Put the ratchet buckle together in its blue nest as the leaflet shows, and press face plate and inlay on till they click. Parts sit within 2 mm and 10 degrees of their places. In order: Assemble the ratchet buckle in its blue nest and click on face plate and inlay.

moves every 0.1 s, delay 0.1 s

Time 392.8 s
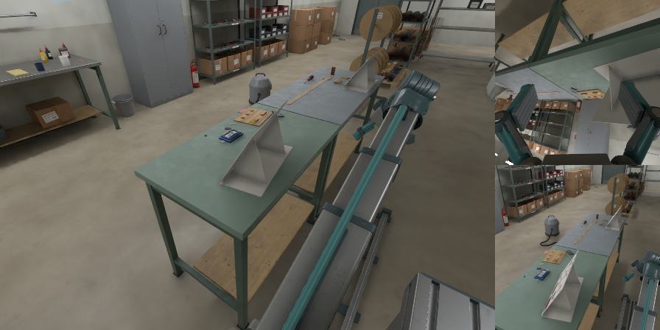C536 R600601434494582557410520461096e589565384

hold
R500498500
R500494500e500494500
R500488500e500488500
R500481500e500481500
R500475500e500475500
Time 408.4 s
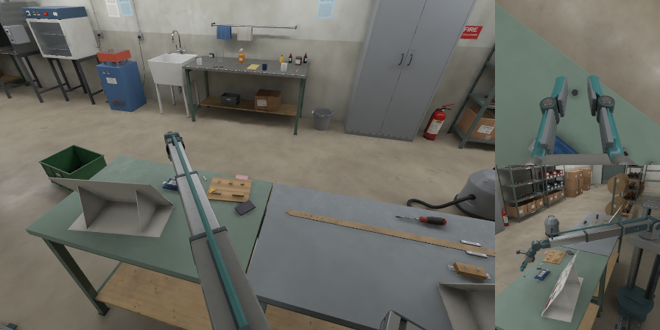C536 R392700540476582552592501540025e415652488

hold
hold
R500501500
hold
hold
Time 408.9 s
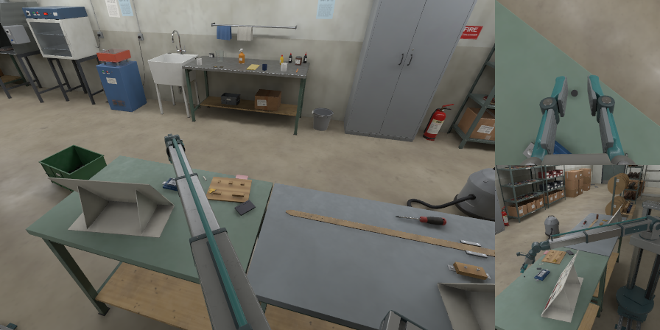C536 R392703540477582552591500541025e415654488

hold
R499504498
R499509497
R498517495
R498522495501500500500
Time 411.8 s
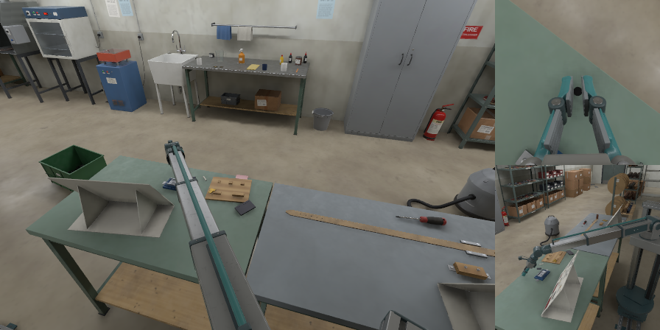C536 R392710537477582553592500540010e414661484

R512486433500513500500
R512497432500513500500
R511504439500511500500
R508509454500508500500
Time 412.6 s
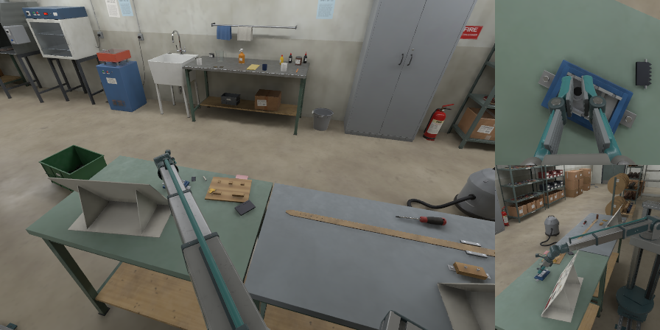C536 R397707505488582557598500521010e415658451

hold
hold
hold
R500503500
R500505500
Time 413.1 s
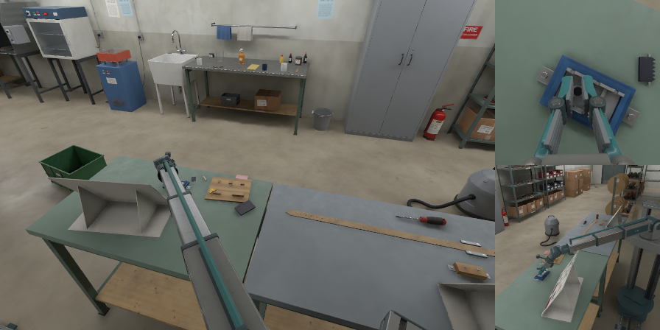C536 R397709505488582557598500521010e415659450

R500506500
R500505500
hold
R500502499
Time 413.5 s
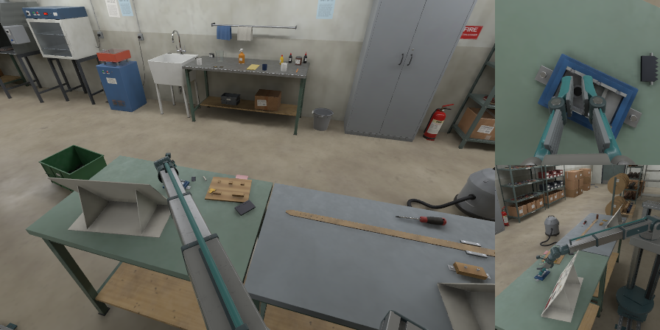C536 R397711505488582557598500521010e415661451

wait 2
R500501500500501500507
hold
R500500500
hold
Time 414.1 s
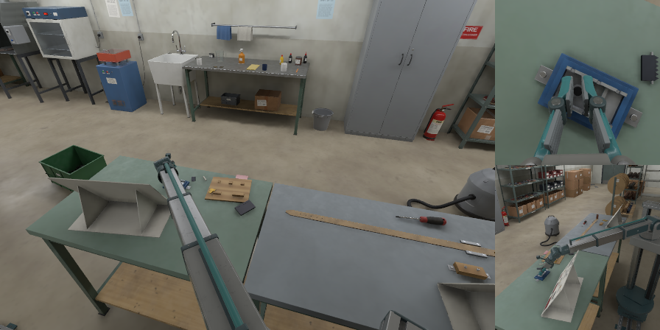C536 R397711505489581557598500520013e415661450

hold
R501490500499499500500
R505481499499498500528
R525474493498493498500
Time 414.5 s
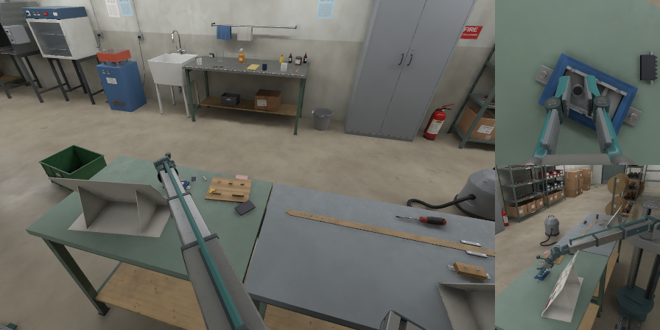C536 R397710504488582556598500520019e415660450

R546476486498487495500
R566484479498479491500
R575490476499473487500
R578496476496468482500
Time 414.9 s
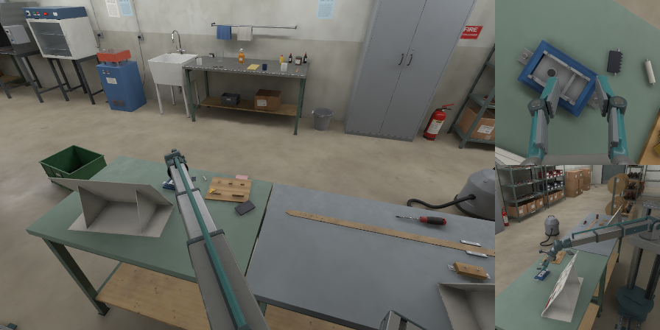C536 R412702500485584553593494535045e427653448

R578499476492466479500
R572502479486467478500
R565505481481471480500
R550508486481479484500
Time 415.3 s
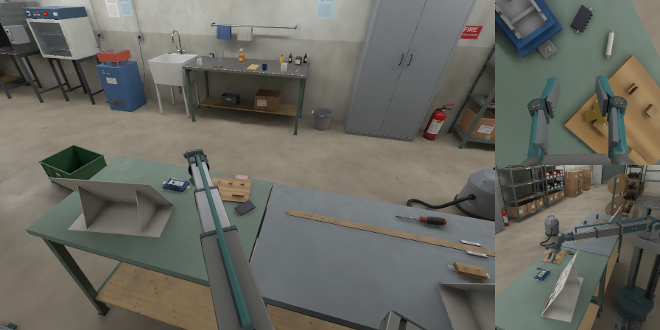C536 R437702493488591539571481567045e449649446

R536510490484486489500
R521511495489492493500
R511510498493495496500
hold
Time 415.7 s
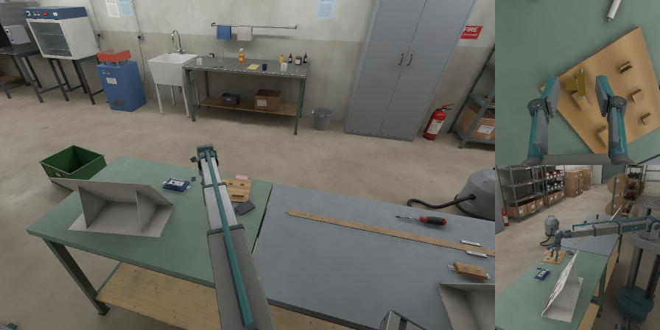C536 R448705489494597522557485581045e458647452

hold
hold
hold
R499504500
R499509499
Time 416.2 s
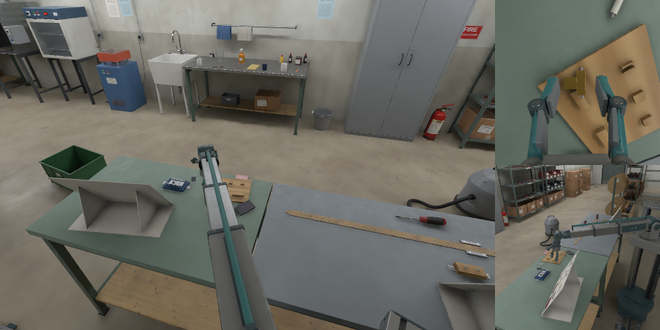C536 R449706489495598520556486582045e458648454

R499514499
R499517500
R500516500
R500512500
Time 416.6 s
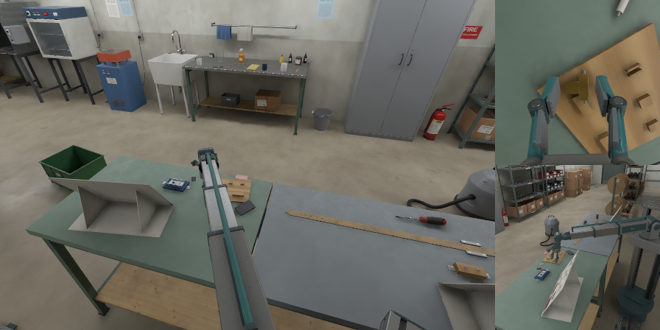C536 R449711489495598520556486582045e458652454

R500506500
hold
hold
R500500500499500500480
hold
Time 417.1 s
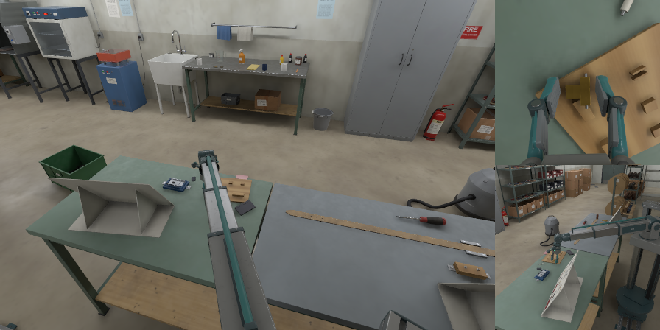C536 R449713489495598520556486582045e458654454

R500500500
hold
hold
hold
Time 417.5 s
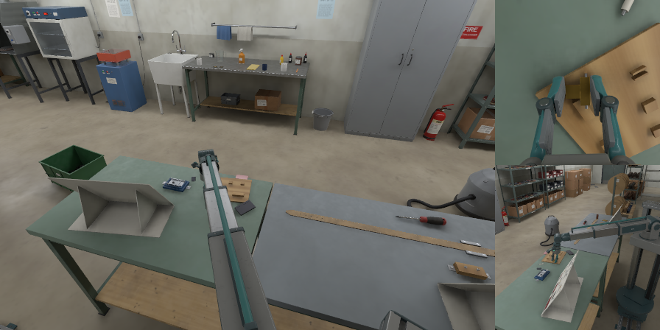C536 R449713489495598519556487582031e458654454

hold
R500500500500500500493
R500500500500500500504
hold
hold
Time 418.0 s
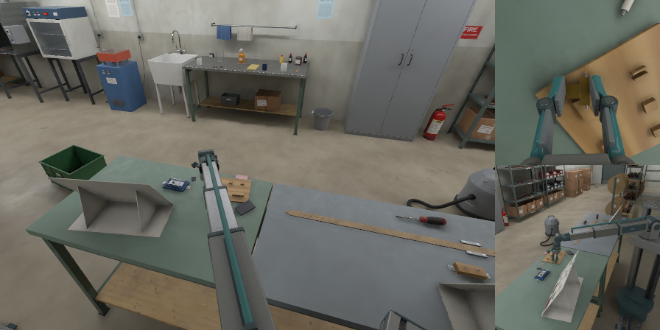C536 R449713489495598519556487582031e458654454

hold
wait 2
R499489500502501500500
R495479501504505502500
R478471506511516507500
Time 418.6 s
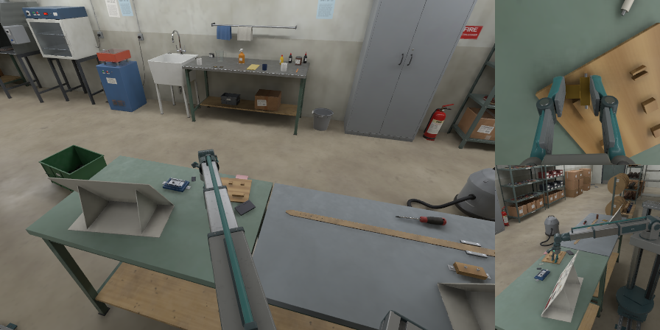C536 R449713489495598519556487582031e458654454

R458472512517528513500
R442480518519540519500
R434488521516548523500
R430494523509553523500
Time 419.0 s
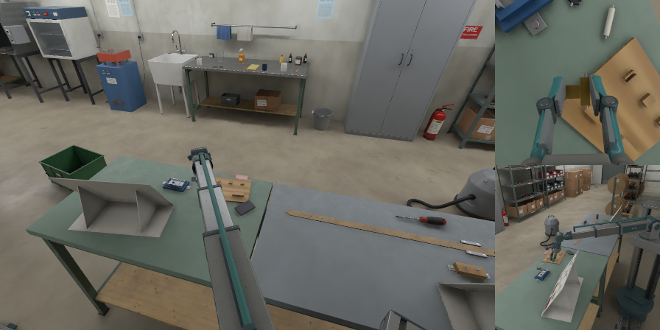C536 R438704492491593535576483563031e451649449

R428499523502554520500
R429502523497551513500
R434505521495545507500
R447508517495534501500
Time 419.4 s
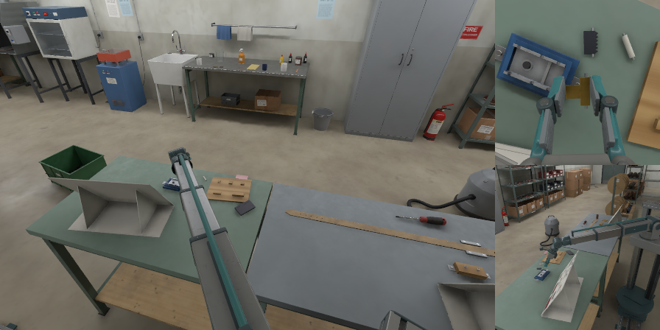C536 R415703500495589545600501509031e428650451

R461511512496523499500
R477511507497513498500
R488510503498507499500
R496507501499504499500
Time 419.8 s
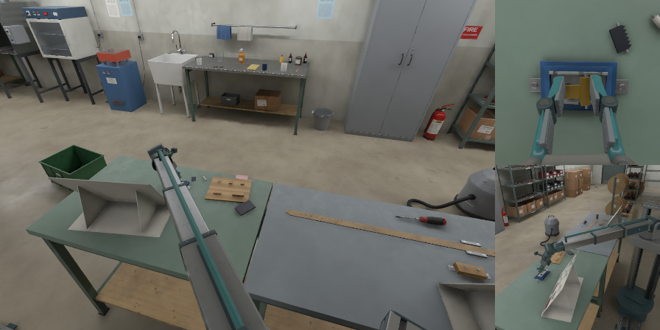C536 R401706504509591540597501477031e407652459

hold
hold
hold
hold
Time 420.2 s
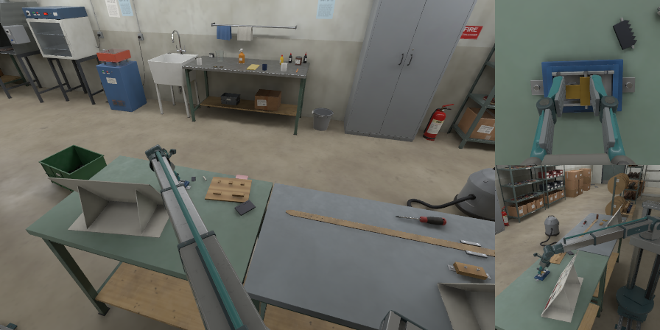C536 R400708505511591539596500473031e405653460

hold
R501502501
R501504501
R501506501
R500506500
R500506500
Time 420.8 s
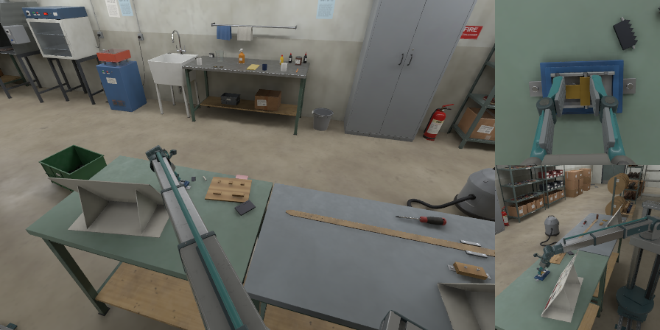C536 R400709505511591539596500474031e405654461

R500505500
hold
hold
R500501500500500500510
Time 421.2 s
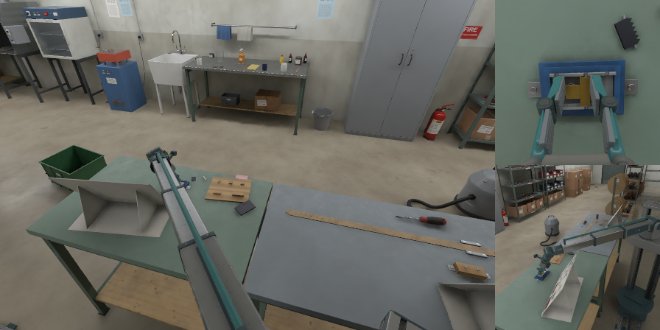C536 R400710505511591539596500474031e405655461

R500501500500500500507
hold
hold
hold
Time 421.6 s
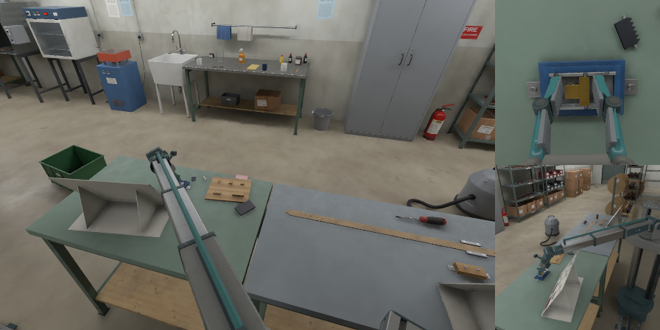C536 R400710505511591539596499474038e405656461

hold
R501492501
R506484503502497501500
R523480512506488501500
R541483520510479501500
R553493526512473500500
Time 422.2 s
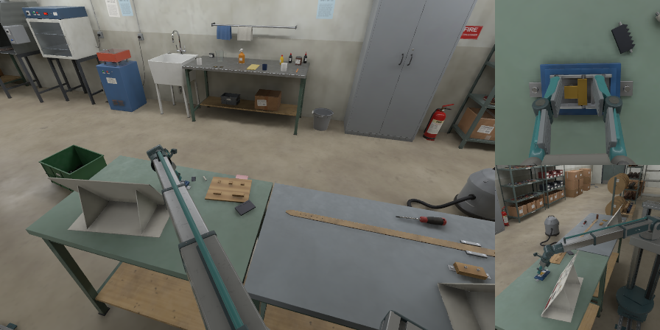C536 R402707506509591541597501477038e408653460

R553501527513472499500
R542508522511478498500
R529511515508485499500
R516511508505491499500
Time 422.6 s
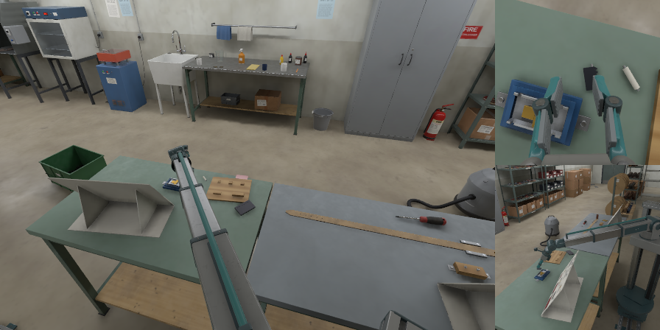C536 R418706514496584553600501506038e430655461

R507510503
R503507501
hold
hold
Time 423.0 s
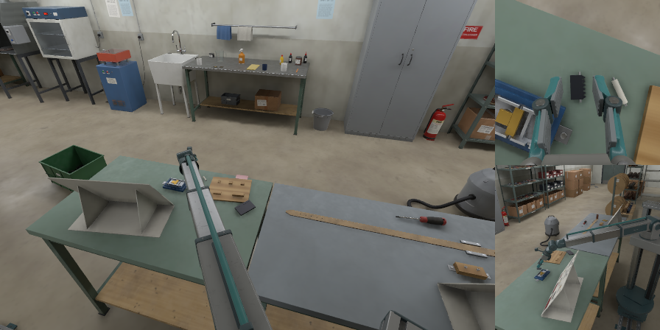C536 R422709516492582556599500514038e435659461

hold
R500504501
R500508501
R500513501
R500516501501499500500
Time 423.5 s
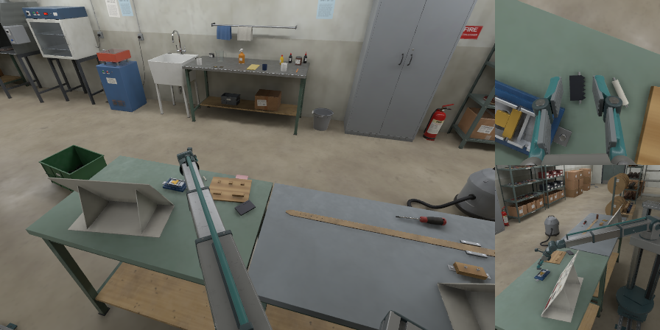C536 R422710516492582557599500514038e435660461

R500515501
R500511500
R499506500500500500500
hold
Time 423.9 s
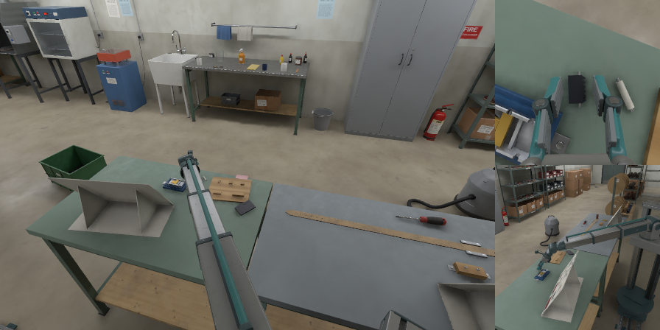C536 R422715517491582557599500515038e436664461

hold
R500501500500500500481
hold
hold
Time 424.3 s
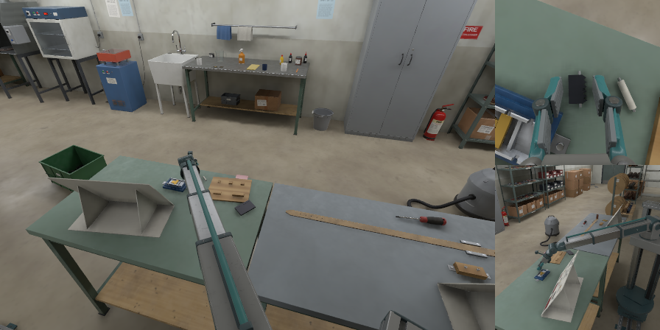C536 R422715517491582557599500515037e435665461

hold
hold
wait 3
R501492500499501500500
R499481499499504501500
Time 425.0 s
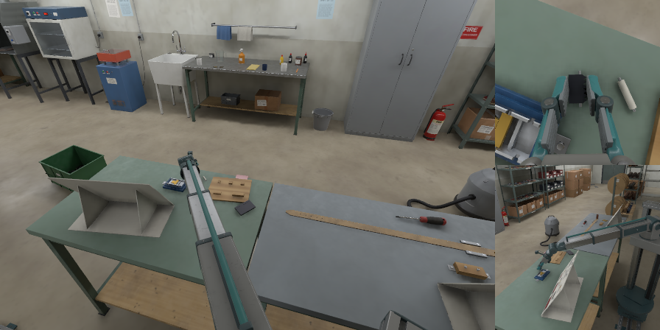C536 R422715517491582557599500515023e435665461

R491466490500512503500
R480459478500521506500
R470468465501527507500
R465484459501528507500
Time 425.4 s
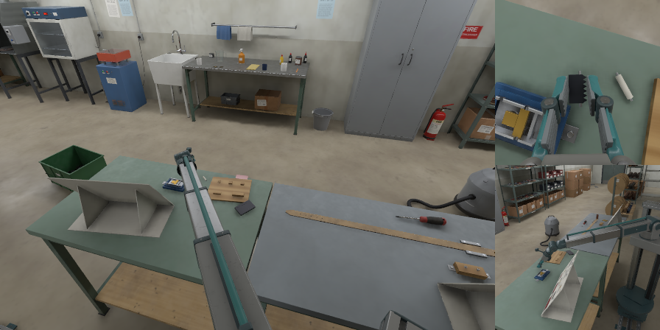C536 R420707514495582557600503504023e431657458

R470501464501522505500
R477509474501515503500
R487512486500509502500
R494511494500505501500
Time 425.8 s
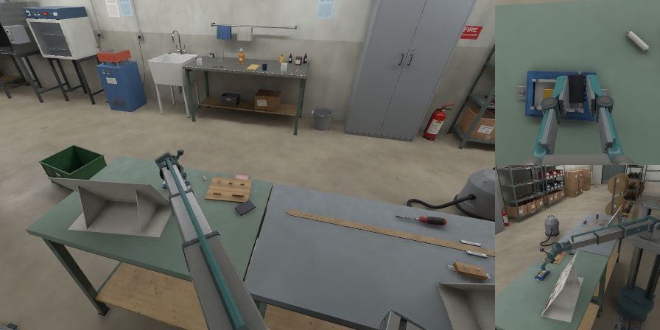C536 R410704502505581558597509478023e418655447

hold
R499504499
hold
hold
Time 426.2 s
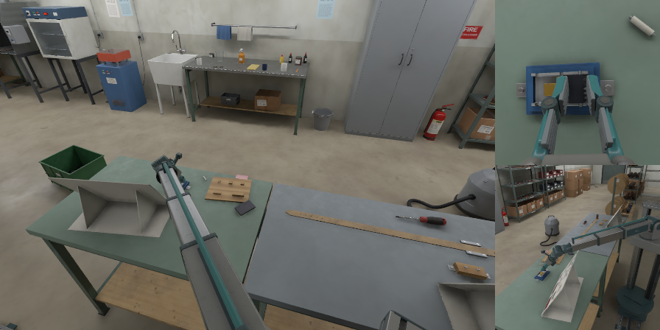C536 R408707501507581558596510474023e416657446

hold
R500501500
R500503500
R500504500
R500505500
R500505500
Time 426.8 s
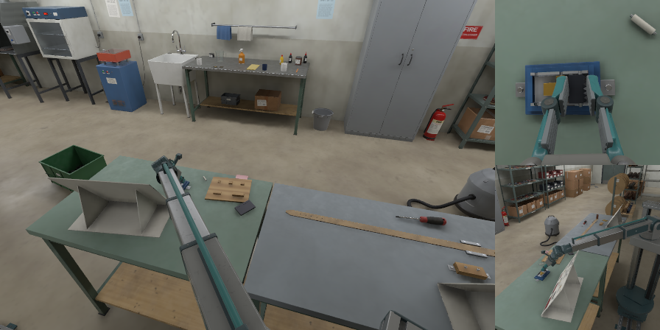C536 R408708501507581558596510474023e416658446

R500505500
R500504500
R500503500
hold
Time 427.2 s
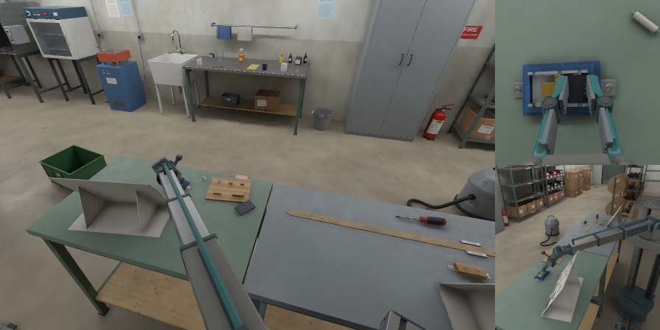C536 R408709501507581558596510474023e416660446

hold
hold
R500500500500500500510
R500500500500500500506
hold
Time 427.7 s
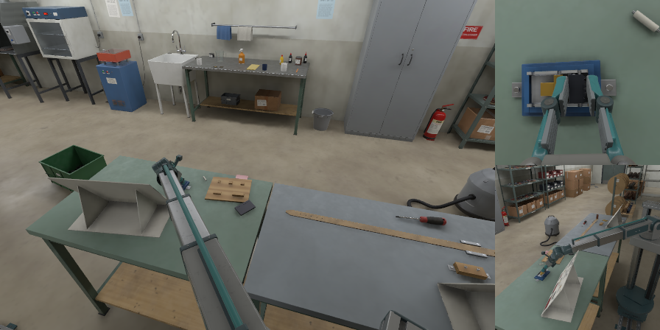C536 R408710501507581558596510474023e416660446

hold
hold
hold
hold
hold
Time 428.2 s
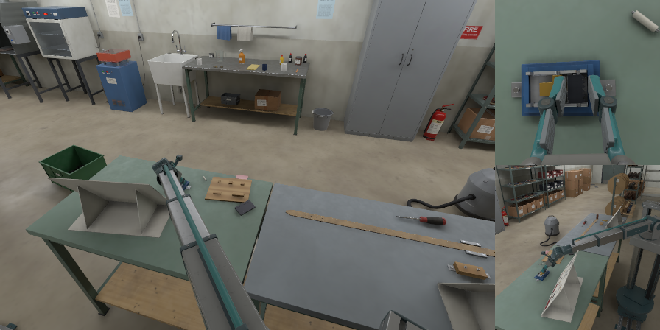C536 R408710501507581558596510474029e416660446

R502492502
R507484504498498500493
R524481513491488497500
R541484523484477493500
R553490530478465491500
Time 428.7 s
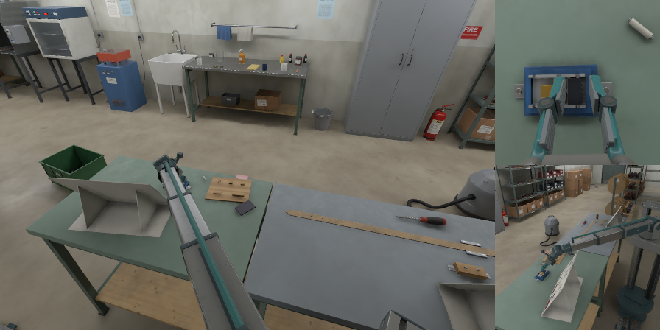C536 R410706502506583556597509477029e418656448

R555495532476458490500
R551501529477456492500
R545505525480458494500
R535510520485466497500
